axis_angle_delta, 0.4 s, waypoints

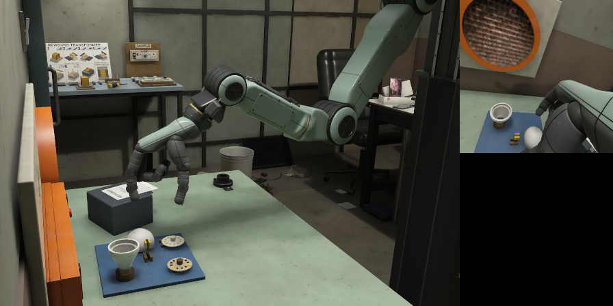R 773 228 139, 12 27 -96, 94 -34 2, 48, tips 20 9 149, 20 100 150, 8 52 89, -13 49 79. Base. Camera 863 1085 490, -26 -92 -29, -96 26 2

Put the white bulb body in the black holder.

position: 4.0 3.4 -1.0; rotation: 0.64 -0.20 -0.74 13.2; thumb: 0.0 0.1 0.0; index: 0.0 0.1 0.0; middle: 0.0 0.0 0.1; ring: 0.0 0.0 0.1
base: 0.0 0.0 0.0
